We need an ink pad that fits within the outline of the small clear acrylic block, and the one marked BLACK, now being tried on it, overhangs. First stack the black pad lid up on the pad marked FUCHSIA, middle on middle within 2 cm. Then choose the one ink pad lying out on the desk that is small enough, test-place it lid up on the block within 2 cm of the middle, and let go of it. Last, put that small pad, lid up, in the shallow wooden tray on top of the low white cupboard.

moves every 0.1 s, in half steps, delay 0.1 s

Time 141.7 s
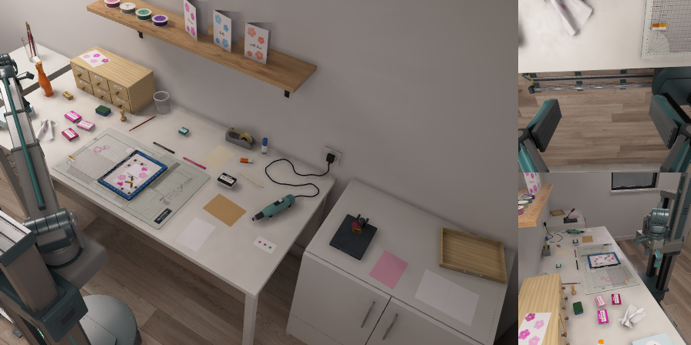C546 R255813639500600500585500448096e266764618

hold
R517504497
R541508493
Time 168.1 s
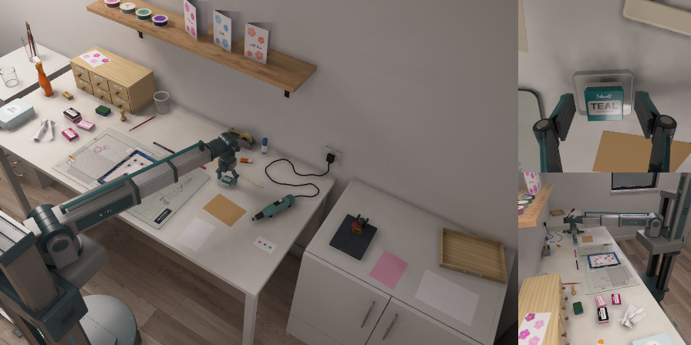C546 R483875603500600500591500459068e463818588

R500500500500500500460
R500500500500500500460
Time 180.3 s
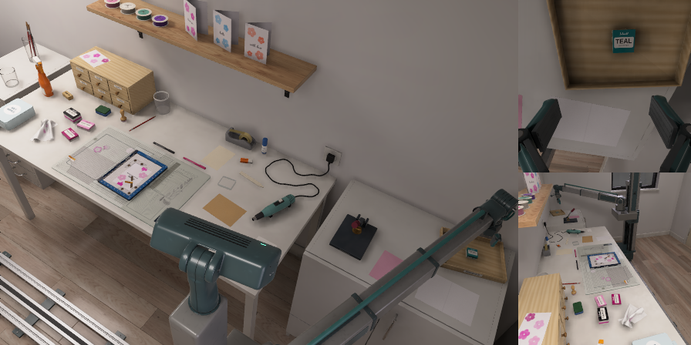C546 R724834499500600500596500472096e704781485

hold
hold
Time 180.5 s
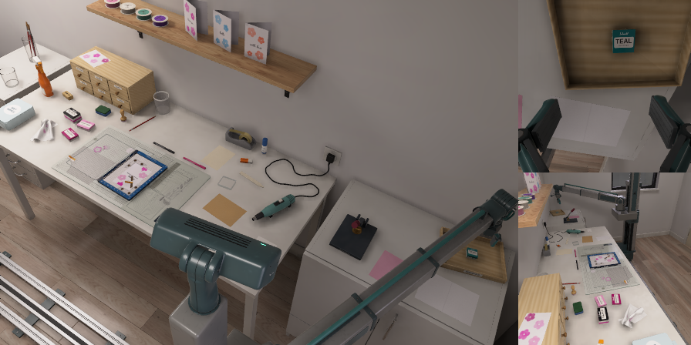C546 R724834499500600500596500472096e704781485

done
